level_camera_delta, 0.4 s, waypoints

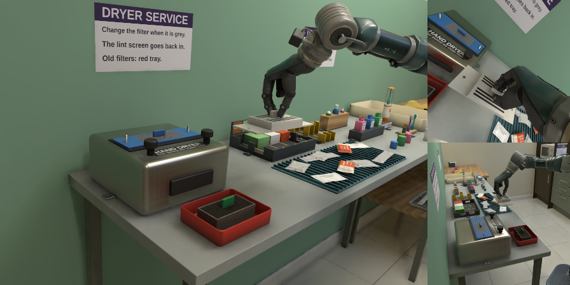R 161 170 824, 0 100 2, -68 -1 73, 5, tips 15 36 124, 24 56 125, 6 55 125, -10 42 56, -22 42 51. Base. Camera 372, 2 30 95, 100 -8 0

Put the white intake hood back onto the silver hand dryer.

R501499499500500500495t501517494i498493497m499491496r499500501l500500500 B550505500
